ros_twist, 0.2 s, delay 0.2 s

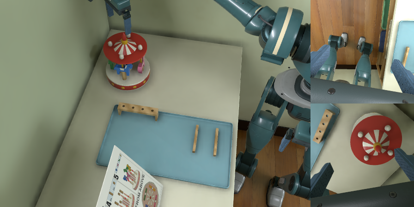R 122 -754 1131, -1 0 -100, -51 -86 0, 110. L 349 -47 1060, 0 0 -100, 0 -100 0, 110. Base. Camera 877 -272 1870, -53 -24 -82, -40 91 -1

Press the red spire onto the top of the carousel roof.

finished: true
